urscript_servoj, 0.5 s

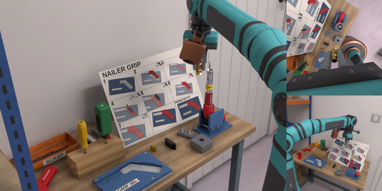R joints -44 -11 99 1 92 -152, 405 333 1076, 0 1 -100, 28 -96 -1, 18. Base. Camera -683 -73 1615, 75 44 -49, 48 -87 -4
servoj([-0.7642, -0.1920, 1.7209, 0.0092, 1.6077, -2.6580])
rq_move(213)
set_base([0.000, 0.000, 0.0000])

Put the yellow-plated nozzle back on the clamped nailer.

servoj([-0.6518, -0.1016, 1.5609, -0.0011, 1.6790, -2.9440])
rq_move(255)
set_base([0.000, 0.000, -0.0005])
